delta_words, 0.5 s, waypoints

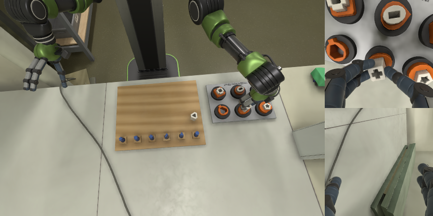R -435 487 282, -15 53 -84, -10 -85 -52, 126, tips 0 -75 146, 12 74 147, -12 74 147. L 334 662 259, -7 100 -4, 97 8 23, 17, tips 0 17 145, 12 -15 146, -12 -19 147. Base. Camera 742, -5 93 35, 100 6 0

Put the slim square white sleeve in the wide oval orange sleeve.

R right 0i500500500m500500500 L down 20 close 15t500490497i500504499m500517494 B500500500
